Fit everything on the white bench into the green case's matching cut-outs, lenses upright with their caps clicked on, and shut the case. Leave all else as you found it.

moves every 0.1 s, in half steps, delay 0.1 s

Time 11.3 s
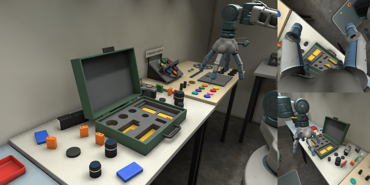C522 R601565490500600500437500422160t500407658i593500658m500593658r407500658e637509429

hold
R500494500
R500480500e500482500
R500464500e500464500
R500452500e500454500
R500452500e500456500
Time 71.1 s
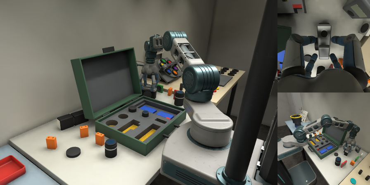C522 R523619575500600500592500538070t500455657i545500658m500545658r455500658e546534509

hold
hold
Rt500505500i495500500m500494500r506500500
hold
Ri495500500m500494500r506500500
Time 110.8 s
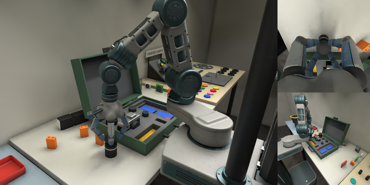C522 R477616426500600500485500599044t500469657i531500657m500532657r469500657e526500441

R500510500
R500512500
R500512500
R500510500
R502510501
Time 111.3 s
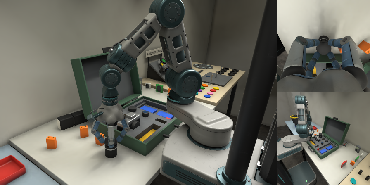C522 R477619426500600500485500599044t500469657i531500657m500532657r469500657e524501440

R500510500
R500512500
R500516500
R500518500
R500500500
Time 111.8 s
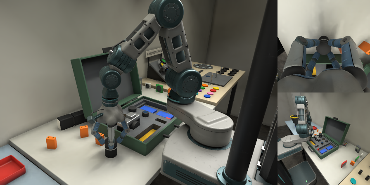C522 R477620426500600500485500599044t500469657i531500656m500532657r468500657e523501439

hold
hold
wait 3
Rt500507497i489500496m500489496r511500496
Rt500501500i498500500m500498500r502500500
R502508501t500498500i502500500m500502500r498500500
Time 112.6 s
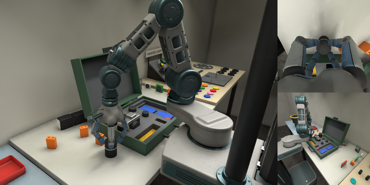C522 R477620426500600500485500599044t500469657i531500657m500532657r468500657e523501440

R502514501t500497500i503500500m500503500r496500500
R502514501t500497500
Rr498500500
R500500500m500501500r500500499
Rr501500500
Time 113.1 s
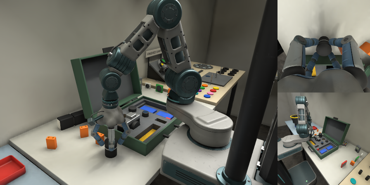C522 R478622426500600500485500599051t500465657i535500657m500535657r464500657e522501439

Rt500504500i496500500m500495500r503500500
Rr503500501
Rr503500501
Rt500499500i502500500m500500499r504500500
Rt500504498i494500498m500492497r505500498
Rt500509496i486500495m500485494r512500495
R500498500t500513495i480500492m500480492r517500492
R500486500t500512496i481500493r516500493
R499472502
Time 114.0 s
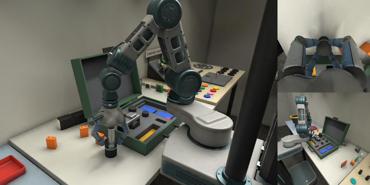C522 R477622426500600500485500599045t500468656i533500657m500532657r469500656e523501439

R501456509
R503444519500502500500
R505432535
R507426551
R510426565501504498500
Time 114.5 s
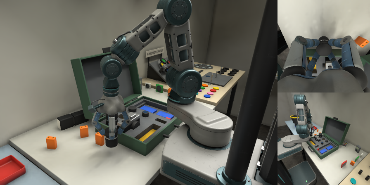C522 R478607432500600500485500599044t500468656i533500657m500532657r469500656e536497445

R512430575
R513438582501504498500
R513444588500504500500
R513450592500504500500
R514456595501504498500
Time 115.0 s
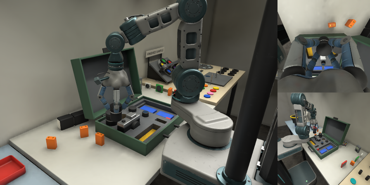C522 R481592450500600500488500599044t500468656i533500657m500532657r469500656e547496450

R513474597501504498500
R513494599501506498500
R514528591
R512558575502504501500
R509572556
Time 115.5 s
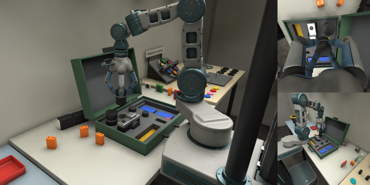C522 R485588476501600499492501600044t500468656i533500657m500532657r469500656e548497455

R506572542m501481493
R504564528m501481493
R503554514502502501500m501481493
R502540505m501481493
R500528500m501481493
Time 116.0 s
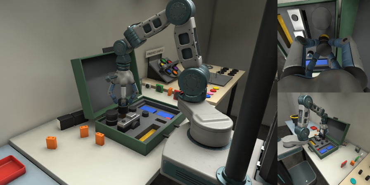C522 R486606487501600500494500600044t500468656i533500657m500532657r469500656e540500461

R499514497m502481493
R501504498m502481493
Rm502481493
Rm502481492
Rm502481492
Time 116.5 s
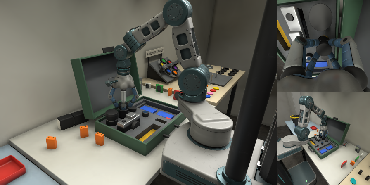C522 R486610487501600501494500600044t500468656i533500657m500532657r469500656e538501462

R500502500m502481492
R501504498501500503500m502481492
R501506498m502481492
R500506500m502481492
R500508500m502481492
R500510500m502481492
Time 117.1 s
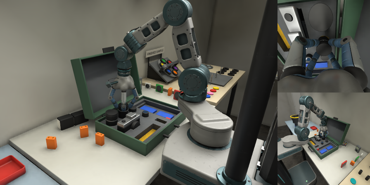C522 R486612487500600501494499600044t500468656i533500657m500532657r469500656e537501462

R500510500m502481492
R500508500m502481492e499506508
R500508500m502481492e500506506
R502508501i481500492m502481492
R500510500m502481492
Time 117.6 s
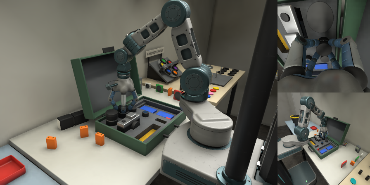C522 R486614487500600501494499600044t500468656i533500657m500532657r469500656e536502463

R500510500m503481492
R501510498m503481492
R500508500m503481492
R500508500m503481492
R500510500m503481492
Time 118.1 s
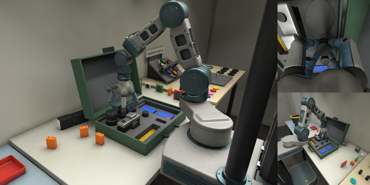C522 R486617487500600501494499600044t500468656i533500657m500532657r469500656e535503464

R500510500t500510497m503481492
R500508500m503481492
R500498500m503481493
Rm503482493
R500500500m503482493
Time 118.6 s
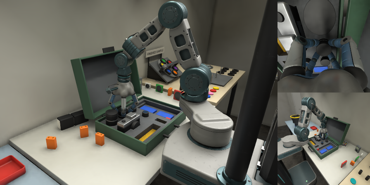C522 R486618487499600501494499600044t500468657i532500657m500532657r469500656e534503464

Rm503481492
Rm503481492
Rm503481492
Rt500508498i486500495m502486495r512500496
Rt500503500i495500499m501495499r504500499
Rt500499500i501500500m500501500r499500500
R500498500t500497500i503500500m500503500r497500500
R500496500t500495500i504500500m500504500r496500500
R500484500
R503472503500498500500m500504500
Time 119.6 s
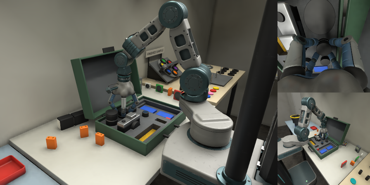C522 R486618487500600501494499600052t500464657i536500657m500535658r465500657e534503464

R517468516506494500500r498500500
R534470532513490499500t500499500i501500500r498500501
R553478550520486500500i501500500
R563488566523480501500r498500500
R566492580523474501500i501500500r499500500
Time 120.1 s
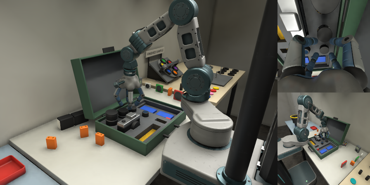C522 R495610495498599512485488598058t500462657i538500657m500539658r462500658e543500462

R562488589521472502500
R558486594519470501500
R556486598517468501500
R555484597516466503500
R552484598516468503500
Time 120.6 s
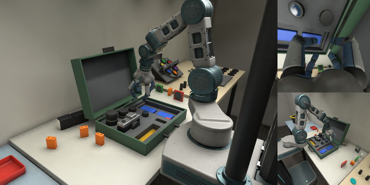C522 R512607523490595528457470585058t500462658i539500657m500539658r462500657e558499465

R547484600517468501500
R541486602516466498500
R534486605516466498500
R526486609517466496500
R514488610518466494500
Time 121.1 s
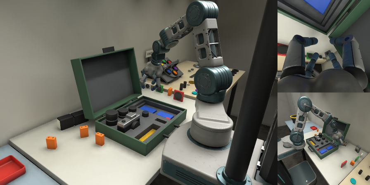C522 R522603551481591537433460562058t500462658i539500657m500539658r462500657e564503476

R503492610516466494500e505536561
R490494611514468493500
R476496607513468490500
R464498606514468488500
R458500604514470488500
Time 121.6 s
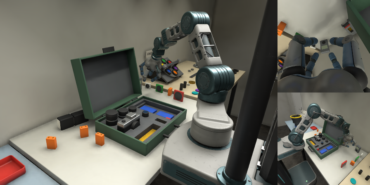C522 R520601578476588541416461537058t500462658i539500657m500539658r462500657e563511490

R463504593511474489500
R465508578509480493500
R472516556506488496500
R480522533505494498500
R488516512
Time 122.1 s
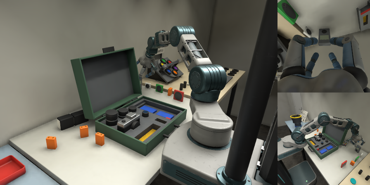C522 R512604600475587542408465517058t500462658i539500657m500539658r462500657e553529507

hold
R498500499
hold
R497502501
R495510502500494500500
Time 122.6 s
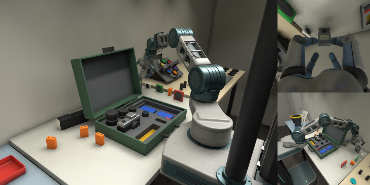C522 R511605600475587543408465517058t500462658i539500657m500539658r462500657e552530507

R492522508500490500500
R487542521499492502500
R484558528499494502500
R484550523
R492532514
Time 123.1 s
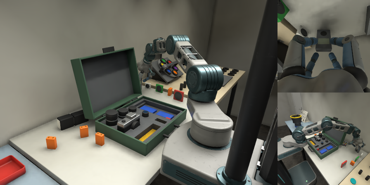C522 R508615604472587541407465511058t500462658i539500657m500539658r462500657e551539512

R498514506
hold
hold
hold
Rt500505500i495500500m500494500r505500500
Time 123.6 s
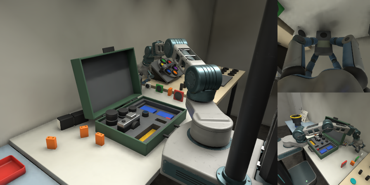C522 R507618605472587541407464511058t500462658i539500657m500539658r462500657e549543513

hold
Rt500505500i495500500m500494500r505500500
Rt500505500i495500500m500494500r505500500
Rt500500499i498500500m500499500r501500500
Rt500504498i493500497m500493497r507500497
Rt500509496i486500494m500486494r514500494
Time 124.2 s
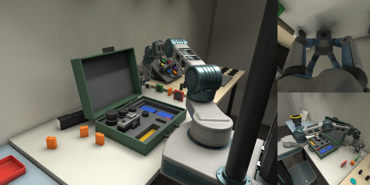C522 R507618605472587541407464511048t500466657i534500658m500533658r466500658e549543513

Rt500513495i481500492m500481492r519500492
R499496502t500510497i485500495m500485494r514500495
R499484502r511500496
R502472496m500488495
R510464481498504499500
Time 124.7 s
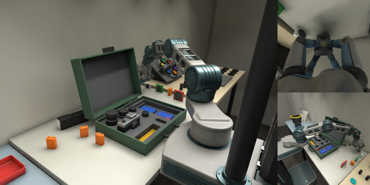C522 R507617606472587541407464511036t500472656i528500656m500527655r473500655e549543513

R520458463498508499500
R530460439496512498500
R540466421494514498500e533416442
R544470410494516498500e536422435
R546472407494520500500
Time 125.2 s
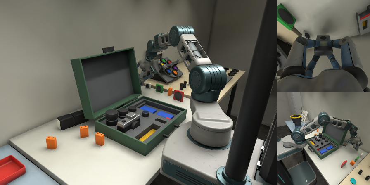C522 R513607594476588542408465519036t500472656i528500656m500527655r473500655e554525504

R539474402494522500500
R532476398493524497500
R527478394493526497500
R523480395493528497500
R517482392494530498500
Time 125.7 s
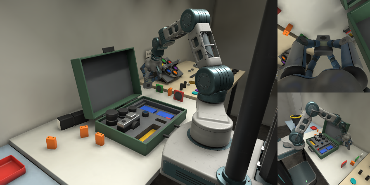C522 R524600564486590542415468542036t500472656i528500656m500527655r473500655e563505479

R511484392494532498500i488499494r510499496
R505486391495534496500
R502486392497534497500
R499488393497536497500
R499488393499536497500i488499495m501488496r510499497
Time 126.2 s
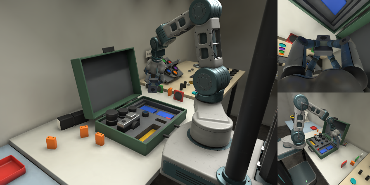C522 R527596536500591542431470566036t500472656i528500655m500527655r473500655e565498461

R498490393500536496500i488499495m501488496r510499497
R498492391502534496500i488499495m501488495r510499496e512494472
R501496390502534496500i488499495m501488495r510499496e513496484
R507498390502534496500i488499495m501488495r510499496e508500491
R507504390503534497500i488498495m501488495r510498496
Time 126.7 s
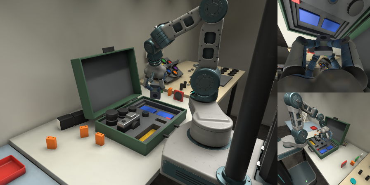C522 R528594509514590542452469582036t500472656i528500655m500527656r473500656e569496453

R511510392505532498500i488498495m501488495r510498496
R513516401503530497500i488498495m501488495r510498496e488504488
R514520415503526497500i488498495m501488495r510498496
R514530430503520497500i488498495m501488495r510498496
R504536454501512498500i488498495m501488495r510498496
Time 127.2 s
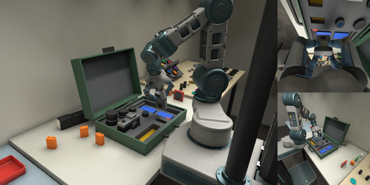C522 R532597483526587541475465590036t500472656i528500655m500527656r473500656e568497451

R500536478i488498495m501488495r510498496
R501528492498502499500i488498495m501488495r510498496
R499516497i488498495m501488495r510498496
Ri488498495m501488495r510498496
Ri488498495m501488495r510498496
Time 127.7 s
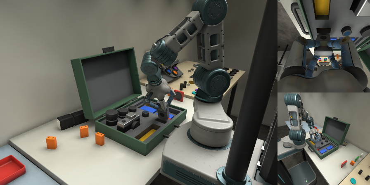C522 R533605477529587540480465591036t500472656i528500655m500527656r473500656e562498449

Ri488498495m501488495r510498496
R498498499497500501500i488498495m501489496r510498496
R500500500494500504500i488498495m501489496r510498496
R502500501491500507500t500508497i487498495m501489496r510498496
R502500501487500510500i487498495m501488495r510498496
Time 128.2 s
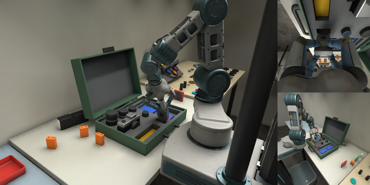C522 R533605477528588538480466592036t500472656i528500655m500527656r473500656e564498450

R499498502487500510500i487498495m501488495r510498496
R501500503487500510500i487498495m501488495r510498496
R499500502486500512500i487498494m501488495r510498496
R502500501485500509500i487498494m501488495r510498496
R502498501487500510500i487498494m501488495r510497496
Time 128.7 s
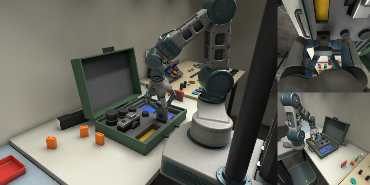C522 R533605477520594527483476595036t500472656i528500656m500527656r473500656e572497451

R499500502487500510500i487497495m501488496r510497496e527502492
R500500500487500510500i487497495m501489496r510497496
R502504501i487497494m501489495r510497496
R499508502497500503500i487497494m501488495r510497496
R498510499i487497494m501488495r510497496
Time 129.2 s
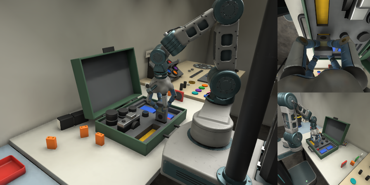C522 R533606477512598517484485598036t500472656i528500656m500527656r473500656e578497450

R501510498i487497494m501489495r510497496
R500510500i487497494m501489495r510497496
R500510500i487497494m501489495r510497496
R500510500i487497495m501489496r510497496
R500510500i487497495m501489496r510497496
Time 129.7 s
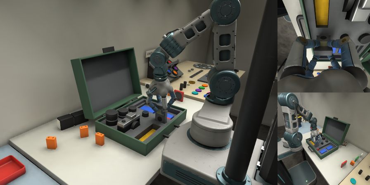C522 R533609477512598516484486598036t500472656i528500656m500527656r473500656e576497450

R500510500i487497494m501489496r510497496
R500510500i487497494m501489496r510497496
R500508500i487497494m502489496r510497496
R500508500i487497494m502489495r510497496
R500510500i487497494m502489495r510497496
